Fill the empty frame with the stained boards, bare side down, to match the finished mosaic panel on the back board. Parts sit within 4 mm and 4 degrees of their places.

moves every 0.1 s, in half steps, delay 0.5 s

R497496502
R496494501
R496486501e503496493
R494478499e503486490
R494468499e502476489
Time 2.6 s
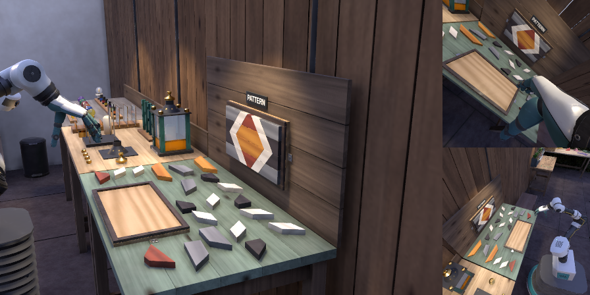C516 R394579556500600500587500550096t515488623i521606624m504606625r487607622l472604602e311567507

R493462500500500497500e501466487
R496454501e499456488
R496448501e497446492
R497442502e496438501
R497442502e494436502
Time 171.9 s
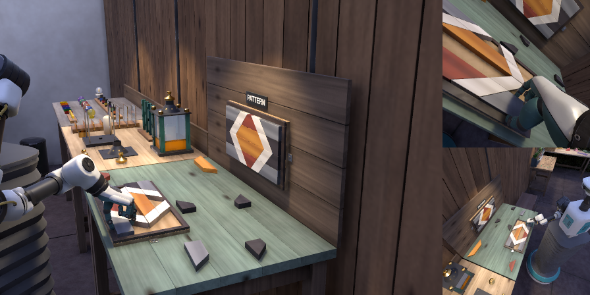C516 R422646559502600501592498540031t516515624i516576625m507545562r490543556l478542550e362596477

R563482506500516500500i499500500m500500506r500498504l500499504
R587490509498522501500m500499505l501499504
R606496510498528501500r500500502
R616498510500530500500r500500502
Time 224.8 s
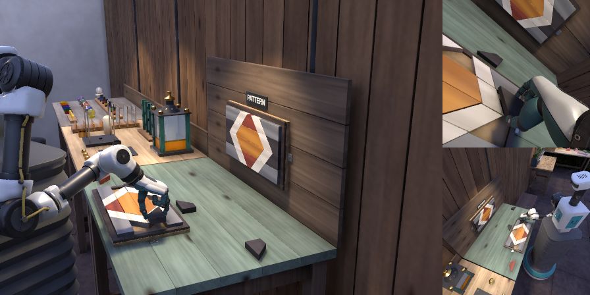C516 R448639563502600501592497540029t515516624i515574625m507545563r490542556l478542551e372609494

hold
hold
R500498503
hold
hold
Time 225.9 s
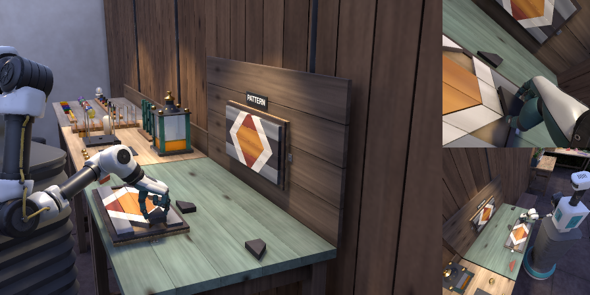C516 R448639563502600502592498540029t515516624i515574625m507545563r490543556l478542551e373609494

R499506506
R497504507
R496502508
R496502508
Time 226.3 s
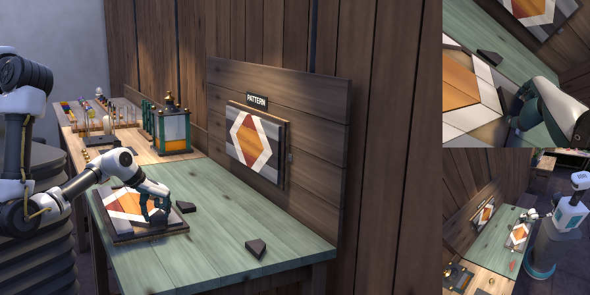C516 R449641562502600502591498540029t514516624i515574625m507545563r490543556l478542551e374609492

hold
hold
hold
Rt500512498i501488498
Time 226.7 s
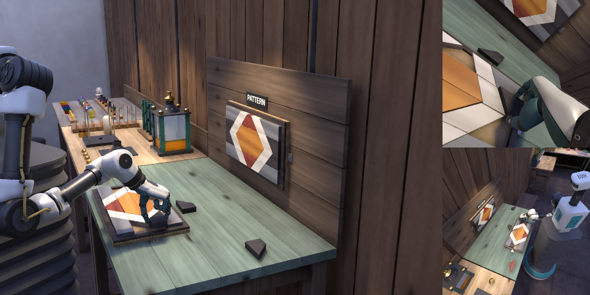C516 R448642563502600502592498540029t514516624i515574625m507545563r490543556l478542551e373609493

Rt500501500i500499500
Rt500498500i500502500
Rt500496500i500504500
R500496503t500491500i500511500m500499503r500499502l500499501
R500494503t501492500m500499506r500500504l501497503
R501486502t501497500i501506500m500500507r500499504l501498505
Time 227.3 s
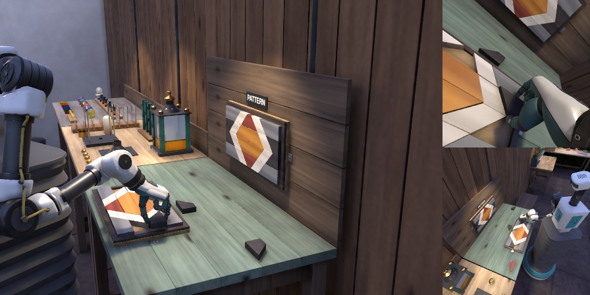C516 R448643563502600502592498540030t514515624i515574625m507545563r490543556l478542551e372609494

R507480500m500500506l500499504
R523482494m500500505r500497504l500500503
R541490485m500500504r500498504
R564498476r500499504l501500502
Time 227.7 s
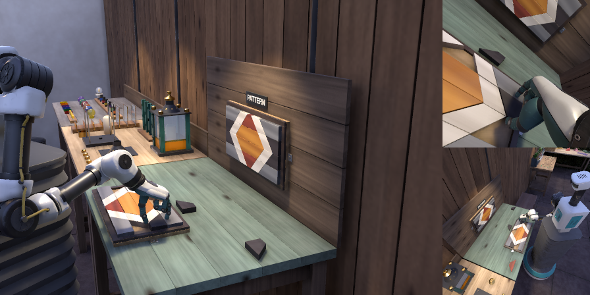C516 R448643563502600502591498540040t514508624i514583626m507544564r490542557l478541552e372609494

R581498469r500500502
R591498466r500500502l500500502
R596498463
R598496464
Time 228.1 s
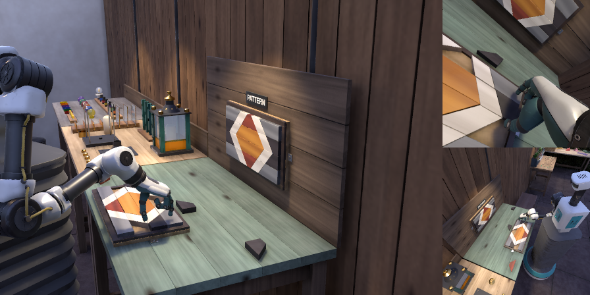C516 R451640562502600502591498540043t515507624i515586626m507544572r490540562l478539557e381607489

R599496463499500498500
R599496463
R598496462
R598496462
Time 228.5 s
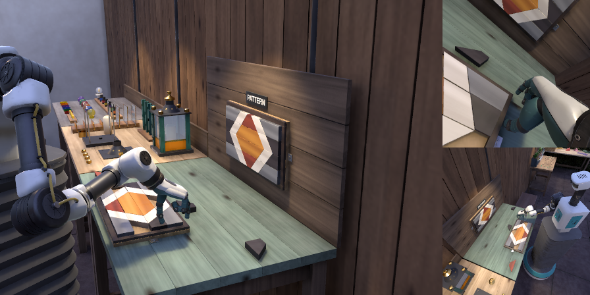C516 R467640555501600502591498540043t515507624i515586626m507544574r490540566l479539559e407592473

R598498462
R601498462
R596498463
R589500466
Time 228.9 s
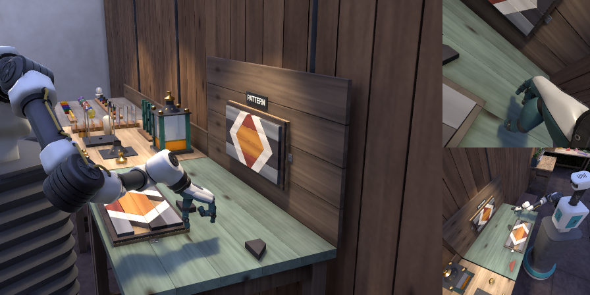C516 R487640547501600502591498540043t515507624i515586626m507544574r490540566l478539559e426572468

R578508468
R560516477
R538518485
R517512493
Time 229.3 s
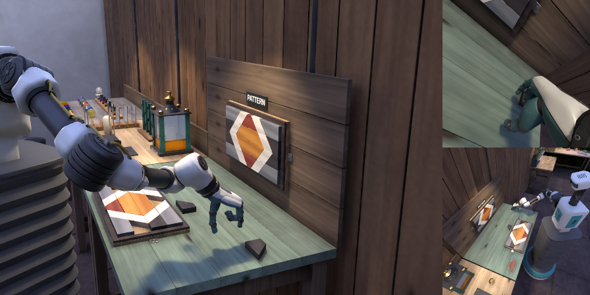C516 R507640540501600502591498540043t515507624i515586626m507544574r490540566l478539559e433569471

hold
R498498501
R498496501499500498500
hold
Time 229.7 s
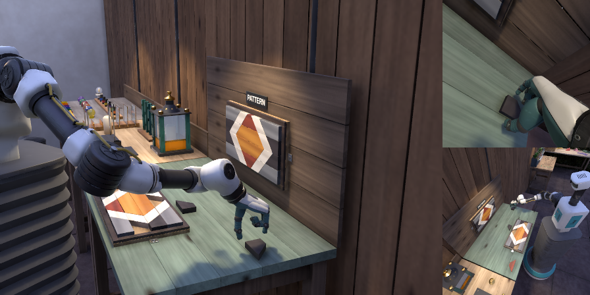C516 R522643534501600502591498540043t515507624i515586626m507544574r490540566l478539559e434576479

hold
R497514500t500504500i500496500
R496530498
R496528498t500504500i500496500
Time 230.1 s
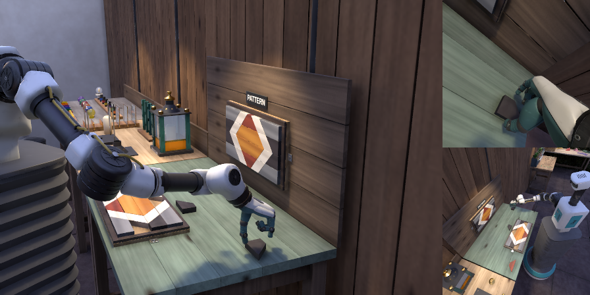C516 R524644533502600502591498540043t515507624i515586626m507544574r490540566l478539559e434577480

R498512501t500504500i500495500
hold
Rt500503500i500495500
R496496501499500498500t500504500i500495500
